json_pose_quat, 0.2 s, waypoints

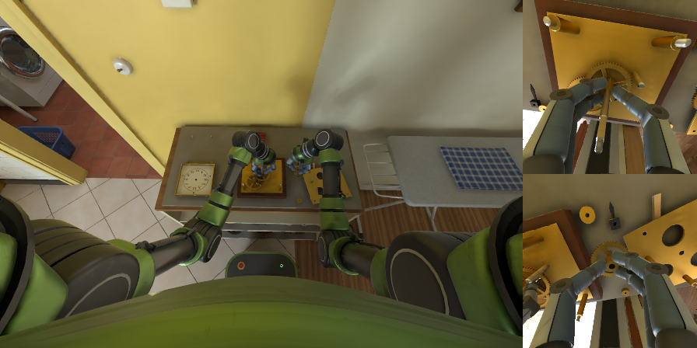R 515 -160 87, 0 0 -100, -17 -99 0, 7, tips 0 -12 145, 12 11 146, -12 12 146. L 505 -7 83, -1 6 -100, 3 -100 -6, 7, tips 0 12 145, 12 -12 146, -12 -12 146. Base. Head 0 63. Camera 97 -1 863, 45 0 -89, 0 -100 0
{"right": {"position": [0.515, -0.160, 0.087], "rotation": [0.001, 0.996, -0.086, 0.001], "gripper": 0.007, "thumb": [0.000, -0.012, 0.145], "index": [0.012, 0.011, 0.146], "middle": [-0.012, 0.012, 0.146]}, "left": {"position": [0.505, -0.007, 0.083], "rotation": [0.029, -0.999, -0.013, 0.003], "gripper": 0.007, "thumb": [0.000, 0.012, 0.145], "index": [0.012, -0.012, 0.146], "middle": [-0.012, -0.012, 0.146]}, "base": [0.000, 0.000, 0.000], "head": [0.001, 1.099]}

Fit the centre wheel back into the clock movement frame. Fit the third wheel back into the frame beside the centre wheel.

{"right": {"rotation": [0.001, 0.996, -0.086, -0.003], "gripper": 0.000, "thumb": [0.000, -0.006, 0.142], "index": [0.012, 0.005, 0.144], "middle": [-0.012, 0.006, 0.144]}, "left": {"position": [0.505, -0.007, 0.081], "rotation": [0.028, -0.999, -0.013, 0.008], "gripper": 0.000, "thumb": [0.000, 0.004, 0.142], "index": [0.012, -0.007, 0.143], "middle": [-0.012, -0.004, 0.144]}, "base": [0.000, -0.001, 0.000], "head": [0.015, 1.096]}
